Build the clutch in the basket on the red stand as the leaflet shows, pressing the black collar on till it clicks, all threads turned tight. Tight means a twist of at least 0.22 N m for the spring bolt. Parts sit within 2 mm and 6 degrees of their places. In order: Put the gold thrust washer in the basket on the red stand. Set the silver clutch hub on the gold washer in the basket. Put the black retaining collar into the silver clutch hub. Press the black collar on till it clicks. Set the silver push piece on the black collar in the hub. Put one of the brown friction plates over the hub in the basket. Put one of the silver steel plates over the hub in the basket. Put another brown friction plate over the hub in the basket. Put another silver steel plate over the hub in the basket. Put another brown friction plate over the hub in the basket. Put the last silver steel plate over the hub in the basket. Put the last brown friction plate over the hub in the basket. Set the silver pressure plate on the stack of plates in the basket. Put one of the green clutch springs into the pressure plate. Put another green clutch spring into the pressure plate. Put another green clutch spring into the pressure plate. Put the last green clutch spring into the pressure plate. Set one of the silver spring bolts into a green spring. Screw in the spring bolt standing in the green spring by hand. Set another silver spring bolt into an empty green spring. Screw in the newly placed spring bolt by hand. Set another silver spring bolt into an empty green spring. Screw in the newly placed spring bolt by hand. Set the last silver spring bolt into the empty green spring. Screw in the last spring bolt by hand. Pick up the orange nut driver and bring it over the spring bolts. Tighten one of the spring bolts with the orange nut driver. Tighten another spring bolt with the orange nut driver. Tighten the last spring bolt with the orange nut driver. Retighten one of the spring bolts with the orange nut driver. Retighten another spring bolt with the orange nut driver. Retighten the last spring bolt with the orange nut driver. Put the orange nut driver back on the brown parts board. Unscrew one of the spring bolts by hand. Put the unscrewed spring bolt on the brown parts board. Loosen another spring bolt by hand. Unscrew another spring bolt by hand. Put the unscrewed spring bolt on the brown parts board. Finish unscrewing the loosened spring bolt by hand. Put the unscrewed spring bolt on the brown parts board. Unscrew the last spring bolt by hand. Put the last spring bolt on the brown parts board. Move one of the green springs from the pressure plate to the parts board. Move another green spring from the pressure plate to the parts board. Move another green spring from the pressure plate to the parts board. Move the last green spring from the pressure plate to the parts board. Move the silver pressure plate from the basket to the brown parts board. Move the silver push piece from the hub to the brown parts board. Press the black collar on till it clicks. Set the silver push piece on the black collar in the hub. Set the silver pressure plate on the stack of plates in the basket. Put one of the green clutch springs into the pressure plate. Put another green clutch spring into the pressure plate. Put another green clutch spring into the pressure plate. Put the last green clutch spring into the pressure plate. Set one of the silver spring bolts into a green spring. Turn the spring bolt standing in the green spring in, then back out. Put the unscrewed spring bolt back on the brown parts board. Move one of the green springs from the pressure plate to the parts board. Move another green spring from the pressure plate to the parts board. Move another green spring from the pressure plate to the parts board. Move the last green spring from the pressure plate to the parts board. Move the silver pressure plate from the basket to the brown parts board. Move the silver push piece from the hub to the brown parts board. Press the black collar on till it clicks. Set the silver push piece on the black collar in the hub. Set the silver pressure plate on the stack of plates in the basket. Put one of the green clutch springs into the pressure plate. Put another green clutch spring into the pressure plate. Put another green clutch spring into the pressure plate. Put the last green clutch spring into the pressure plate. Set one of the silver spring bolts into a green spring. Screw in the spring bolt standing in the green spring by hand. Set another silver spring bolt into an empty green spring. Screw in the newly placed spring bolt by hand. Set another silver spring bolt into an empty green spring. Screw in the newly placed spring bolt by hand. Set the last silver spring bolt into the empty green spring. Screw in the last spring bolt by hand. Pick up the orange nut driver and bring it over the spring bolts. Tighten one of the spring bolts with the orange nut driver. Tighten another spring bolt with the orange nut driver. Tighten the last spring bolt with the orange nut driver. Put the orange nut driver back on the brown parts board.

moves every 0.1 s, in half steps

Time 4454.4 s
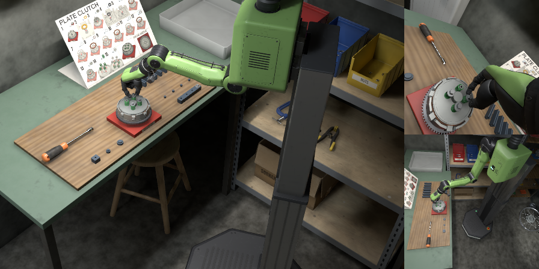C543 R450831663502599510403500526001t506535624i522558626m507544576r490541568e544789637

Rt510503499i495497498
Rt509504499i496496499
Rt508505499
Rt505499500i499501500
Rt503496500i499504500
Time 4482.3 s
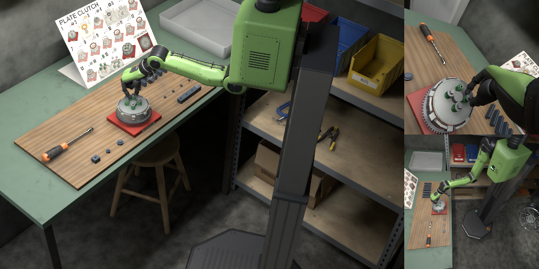C543 R450831663502599510403500526000t503539625i526556625m506545577r490541568e544789637

Rt506501500i496498499
Rt508501499i496498499
Rt509501499i495498499
Rt510502499i495498499
Rt510503499i495497499
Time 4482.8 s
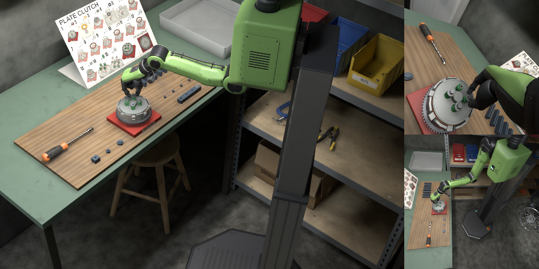C543 R450831663502599510403500526003t508534625i520560626m506545577r490541568e544789637

Rt509504499i496497499
hold
Rt504498500i498503500
Rt503496500i499506500
Rt501496500i501505500
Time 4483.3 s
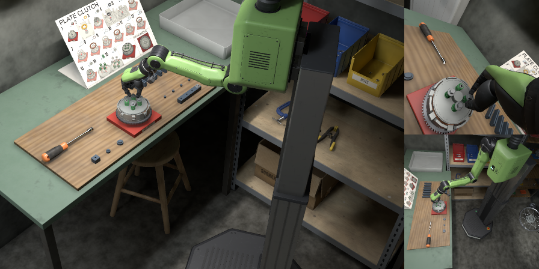C543 R450831663502599510403500526009t514530625i515563626m506545577r490541568e544789637

Rt495499500i506503500
Rt489503500i511498500
Rt486506500i512494500
Rt491508500i508493500
Rt498507499i502493499
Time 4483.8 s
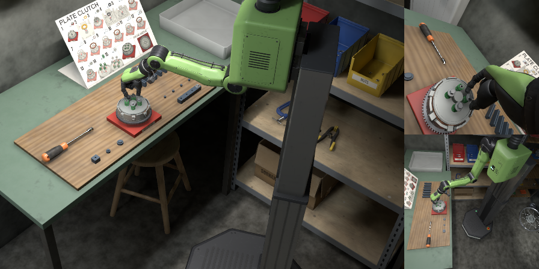C543 R450831663502599510403500526004t501533625i529561626m506545577r490541568e544789637

Rt504508500i497493499
Rt506507500i496493499
Rt506503500i497496499
Ri497497499
Rt506502500i497498499
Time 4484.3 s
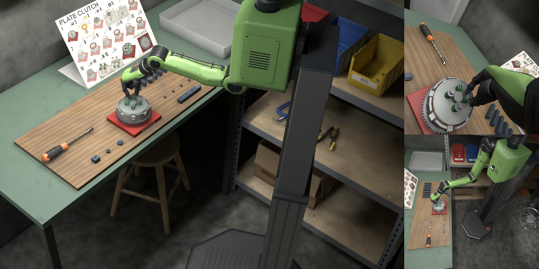C543 R450831663502599510403500526000t504538625i526556626m506545577r490541568e544789637

Rt507501500i496499499
Rt508501499i495499498
Rt509501499i494498499
Rt510502499i495497499
Rt509503499i495497499
